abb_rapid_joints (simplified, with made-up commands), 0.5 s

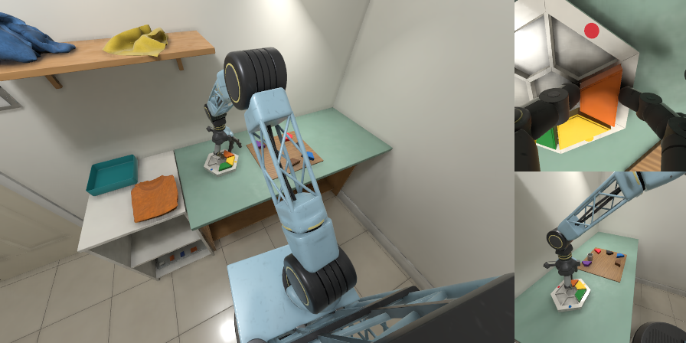R joints -9 41 2 89 -6 50 67, 792 128 45, 2 -5 -100, 61 -79 5, 40, tips 0 -33 176, 30 95 176, 0 30 178, -30 95 176. Torso joints 352. Camera 15 180 741, 63 -20 -75, -30 -95 0
MoveAbsJ [-9.4,40.6,2.3,89.2,-5.8,49.8,67.3], v10, fine, tool0;
g_MoveTo 39.6;
Set_thumb [0.0,-33.3,176.0];
Set_index [30.3,95.1,176.0];
Set_middle [0.0,29.5,177.9];
Set_ring [-30.3,95.1,176.0];
Set_torso [352.3];

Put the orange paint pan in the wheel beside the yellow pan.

MoveAbsJ [-9.5,40.1,2.3,89.1,-5.7,50.3,67.2], v20, fine, tool0;
g_MoveTo 51.6;
Set_thumb [0.0,-40.6,175.6];
Set_index [30.3,103.6,171.5];
Set_middle [0.0,37.4,177.6];
Set_ring [-30.3,103.6,171.5];
